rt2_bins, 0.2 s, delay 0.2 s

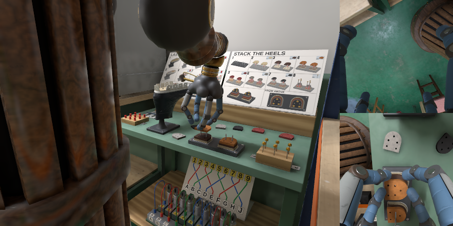R 439 -210 85, 5 17 -98, 43 -89 -13, 48, tips 0 -27 177, 29 0 177, 6 40 180, -40 -6 180. L 348 353 277, 0 0 -100, 0 -100 0, 195, tips 0 110 179, 110 0 179, 0 -110 179, -110 0 179. Base. Camera -295 -320 321, 92 29 -27, 30 -96 0

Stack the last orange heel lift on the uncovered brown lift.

0 128 128 119 128 128 128 211 128 128 128 128 128 128 128 128 128 128 128 128 128 128 128 128 128 128 0 128 128 128 128 128 128 128 128 128 128 128 128 128 128 128
